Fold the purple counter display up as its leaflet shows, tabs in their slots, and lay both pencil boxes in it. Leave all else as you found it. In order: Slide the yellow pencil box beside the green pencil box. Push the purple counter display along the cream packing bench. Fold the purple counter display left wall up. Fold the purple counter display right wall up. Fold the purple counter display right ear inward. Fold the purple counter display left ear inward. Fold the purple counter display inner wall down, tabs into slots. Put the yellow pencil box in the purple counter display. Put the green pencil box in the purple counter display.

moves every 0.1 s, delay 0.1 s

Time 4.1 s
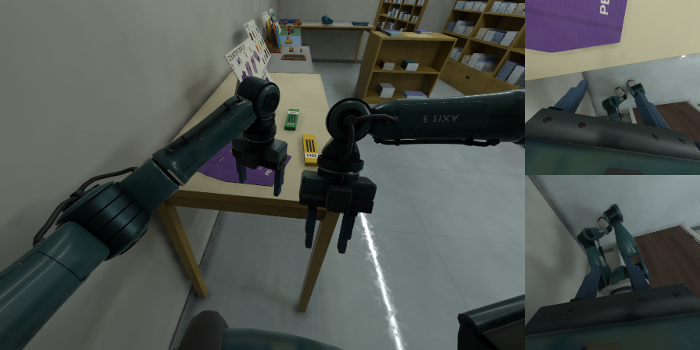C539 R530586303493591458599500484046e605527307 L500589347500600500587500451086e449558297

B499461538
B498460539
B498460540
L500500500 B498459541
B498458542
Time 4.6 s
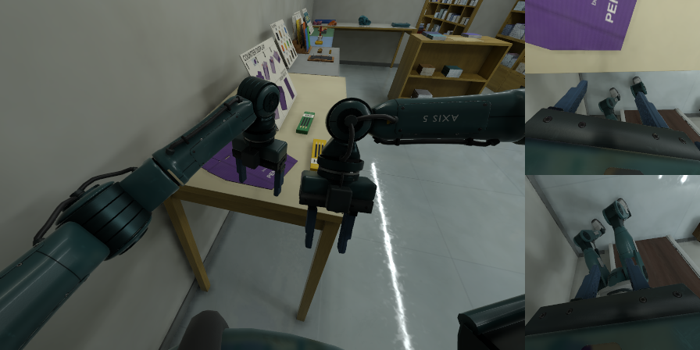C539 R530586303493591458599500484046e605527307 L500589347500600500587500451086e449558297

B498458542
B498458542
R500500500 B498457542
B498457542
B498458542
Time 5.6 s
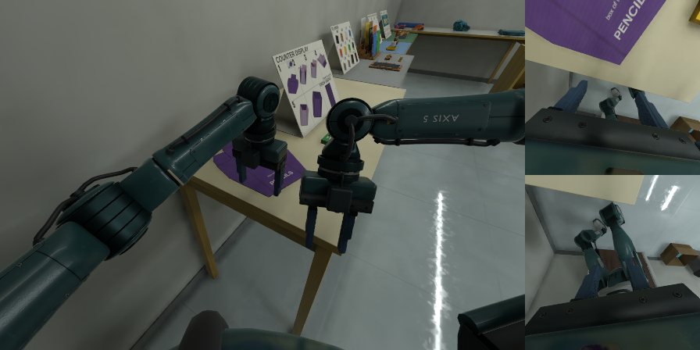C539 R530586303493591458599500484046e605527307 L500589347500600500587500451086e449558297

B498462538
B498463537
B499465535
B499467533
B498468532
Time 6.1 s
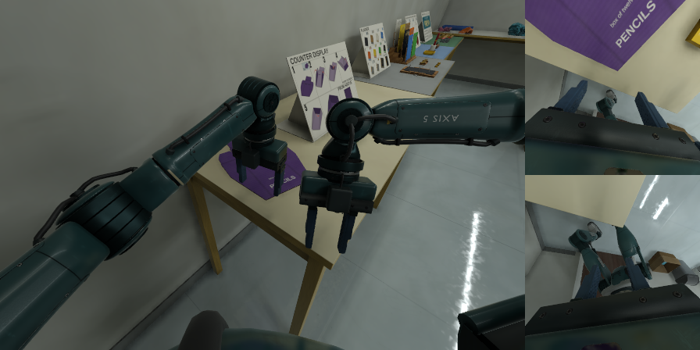C539 R530586303493591458599500484046e605527307 L500589347500600500587500451086e449558297

B498469531
B498471529
B498473527
B498475525
B499477523
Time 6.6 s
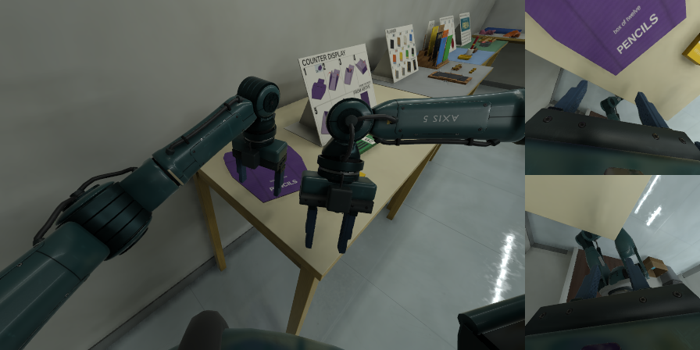C539 R530586303493591458599500484046e605527307 L500589347500600500587500451086e449558296

B499479520
B499481518
B499483516
B499486514
B499488512
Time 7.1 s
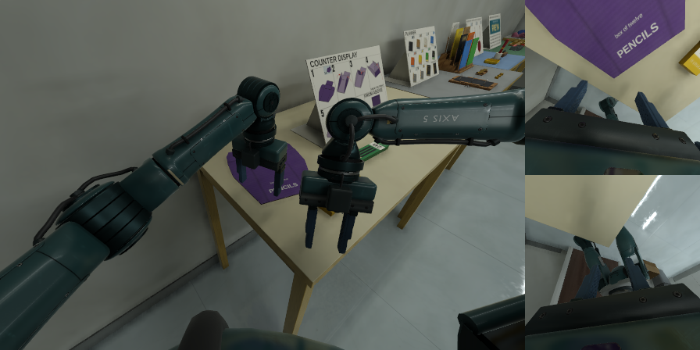C539 R530586303493591458599500484046e605527307 L500589347500600500587500451086e449558297

B499491510
B499493507
B500496504
hold
B500499501
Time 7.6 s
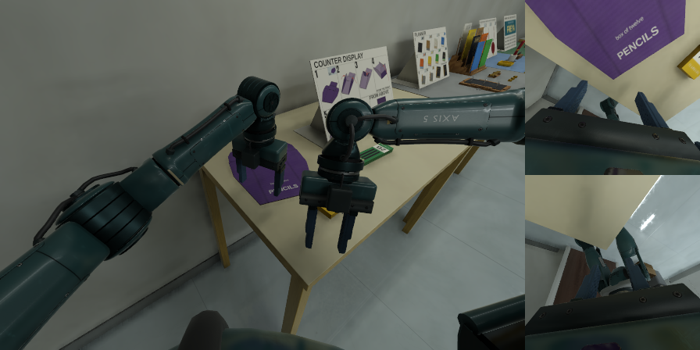C539 R530586303493591458599500484046e605527307 L500589347500600500587500451086e449558297

B499498502
B499497503
B500497503
B500496504
B500495505
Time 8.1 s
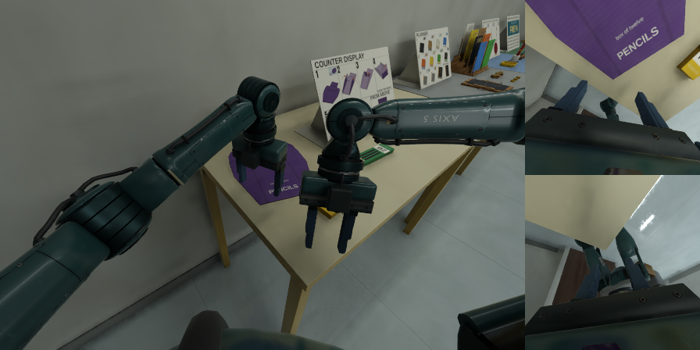C539 R530586303493591458599500484046e605527307 L500589347500600500587500451086e449558297

B499494506
B499494506
B500493507
B500492508
B499491509
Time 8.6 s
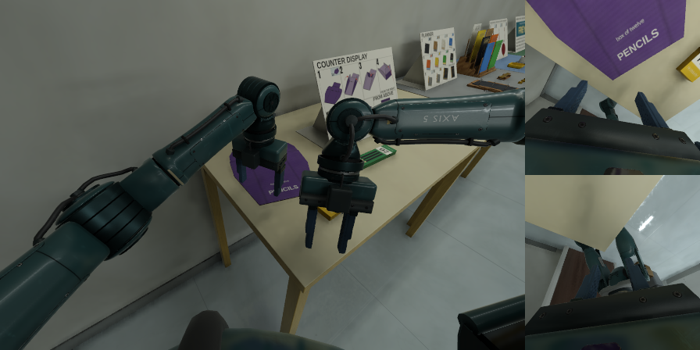C539 R530586303493591459599500484046e605527307 L500589347500600500587500451086e449558297

B499490509
B499490510
B499490510
B499489511
B500489511
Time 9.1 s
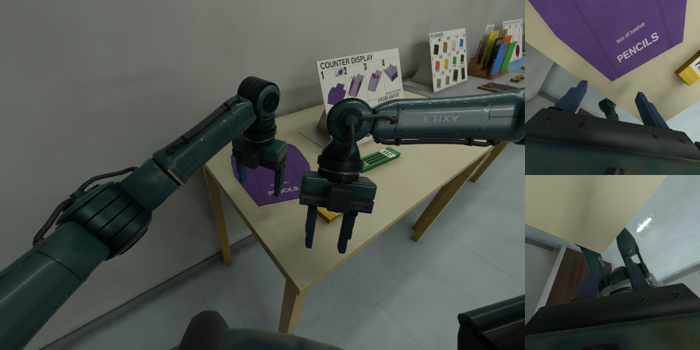C539 R530586303493591458599500484046e605527306 L500589347500600500587500451086e449558296

B500489511
B499489511
B499489511
B499489511
B499489511
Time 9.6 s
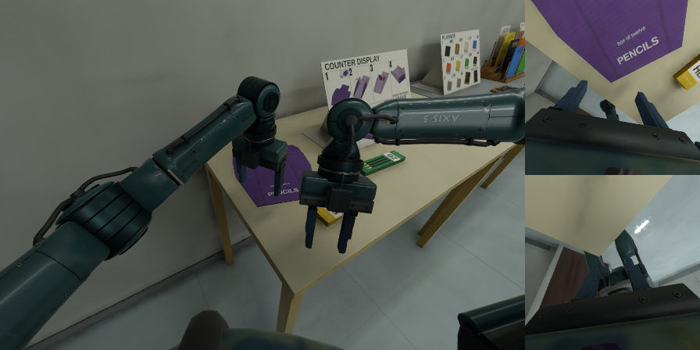C539 R530586303493591458599500484046e605527307 L500589347500600500587500451086e449558297

B499489511
B499489511
B499490510
B499490509
B500491509
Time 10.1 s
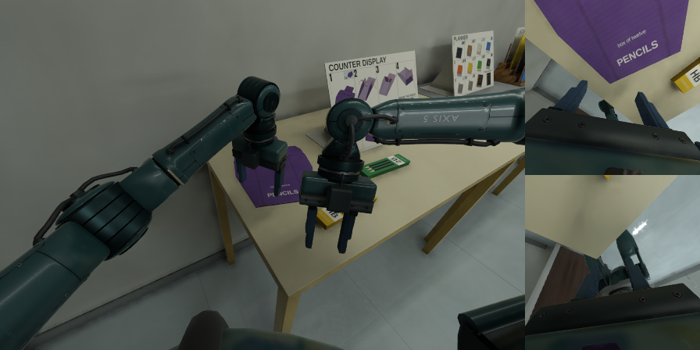C539 R530586303493591458599500484046e605527307 L500589347500600500587500451086e449558297

B500492508
B500493508
B499493507
B499494506
B499495505
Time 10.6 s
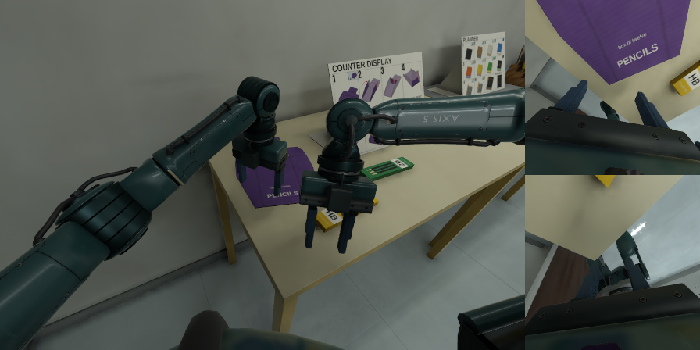C539 R530586303493591458599500484046e605527307 L500589347500600500587500451086e449558297

B500496504
B500496503
B500497502
hold
hold
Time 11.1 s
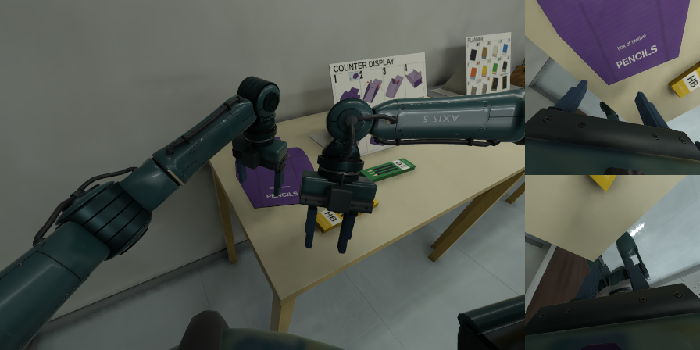C539 R530586303493591458599500484046e605527307 L500589347500600500587500451086e449558297

hold
hold
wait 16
B499498502
B496492508
B492485516
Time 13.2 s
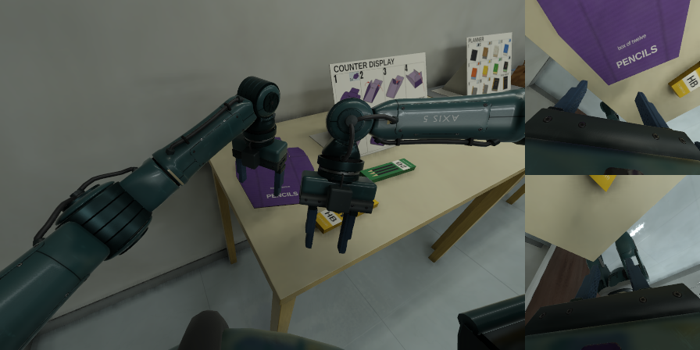C539 R530586303493591458599500484046e605527306 L500589347500600500587500451086e449558297

B488478523
B485473528
B483468532
B482465536
B481464537
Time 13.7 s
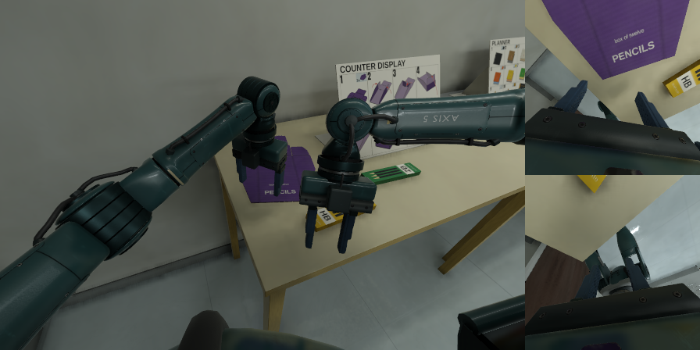C539 R530586303493591458599500484046e604527306 L500589347500600500587500451086e448558298

B481465537
B482466535
B484469532
B487474527
B490481521
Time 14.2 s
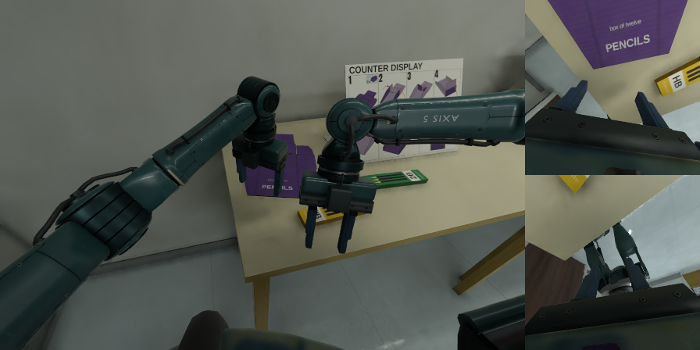C539 R530586303493591458599500484046e604527306 L500589347500600500587500451086e448558298

B493488513
B497494506
B499497503
B501495504
B501491508
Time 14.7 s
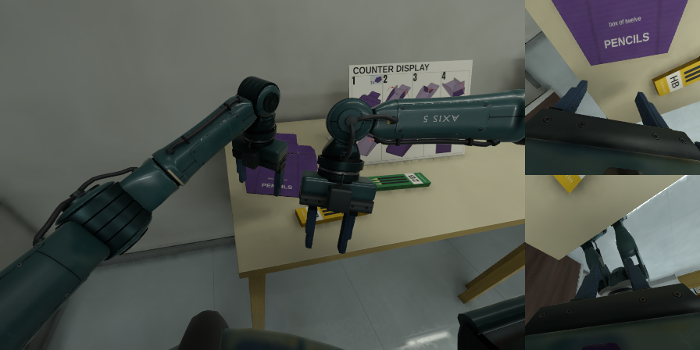C539 R530586303493591458599500484046e605527306 L500589347500600500587500451086e449558297

B501486512
B501481516
B501477520
B502473523
B502470525
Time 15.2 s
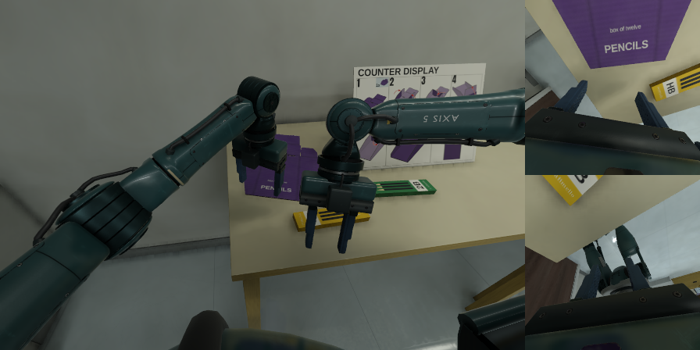C539 R530586303493591458599500484046e604527305 L500589347500600500587500451086e448558297

B502468527
B502466530
B503464532
B504462533
B504461533
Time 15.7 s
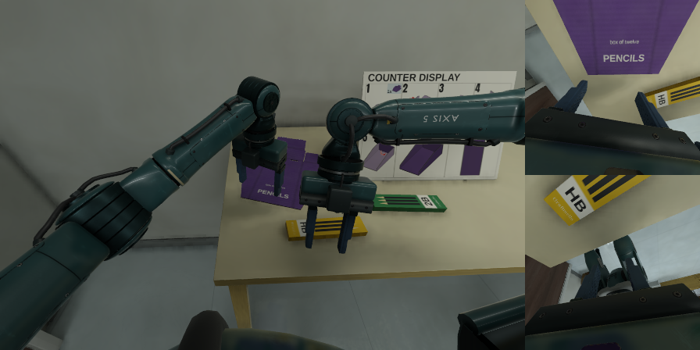C539 R530586303493591458599500484046e604527305 L500589347500600500587500451086e448558297

B503460534
B503460534
B503461534
B503462533
B503463532
